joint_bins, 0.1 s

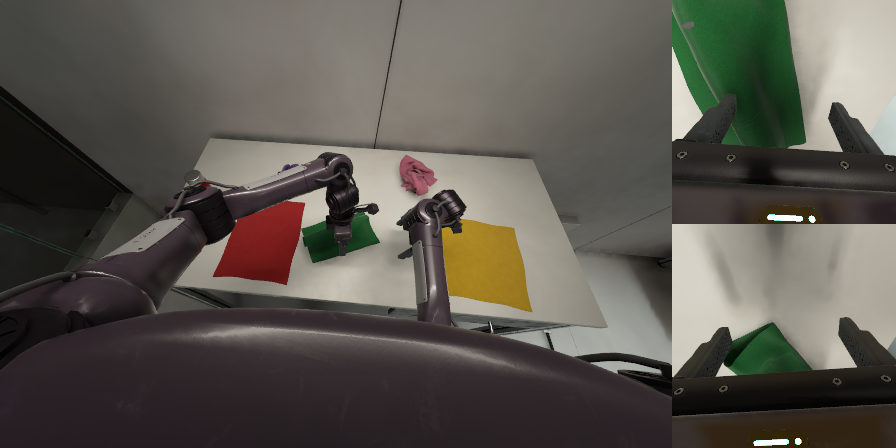R joints 10 -9 1 87 56 -101 -145, 471 -177 964, 0 31 -95, -100 1 0, 110. L joints 56 12 -76 70 -84 -31 60, 455 18 968, -5 -1 -100, -99 -14 5, 95. Torso joints 946. Base. Head 5 60. Camera 123 5 1640, 50 4 -87, 9 -100 0

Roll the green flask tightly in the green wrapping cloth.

128 128 128 128 128 128 128 255 133 127 125 120 129 138 134 219 128 128 128 128 128 128
